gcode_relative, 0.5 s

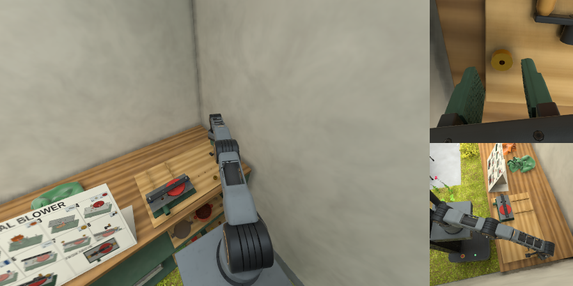R 656 -250 64, 0 -1 -100, -37 93 -1, 42. Base. Camera 12 125 737, 64 -37 -67, -50 -87 0

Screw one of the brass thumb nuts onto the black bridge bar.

G91 G1 X1.4 Y0.1 Z-30.6 A0.0 B0.0 C0.3 S41.8
